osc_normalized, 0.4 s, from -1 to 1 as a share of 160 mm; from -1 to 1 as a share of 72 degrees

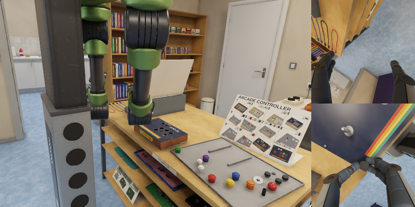R 367 299 878, 0 0 -100, -77 -64 0, 14, tips 0 -16 145, 12 14 146, -12 16 145. L 166 595 941, 16 53 -83, -85 -36 -39, 126, tips 0 75 145, 12 -74 147, -12 -74 147. Base. Camera -241 -736 1366, 55 78 -29, 82 -57 4

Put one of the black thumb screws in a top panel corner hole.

[-0.005, -0.012, -0.007, 0.001, 0.003, -0.610, 1.00, 0.000, 0.000, 0.000, 0.000, 0.000, 0.000, 0.000, 0.005, 0.008, 0.000, 0.000, 0.000, 0.000, 0.000, 0.000, -1.00, 0.000, 0.000, 0.000, 0.000, 0.000, 0.000, 0.000, 0.000, 0.000, 0.000, 0.000, 0.000]
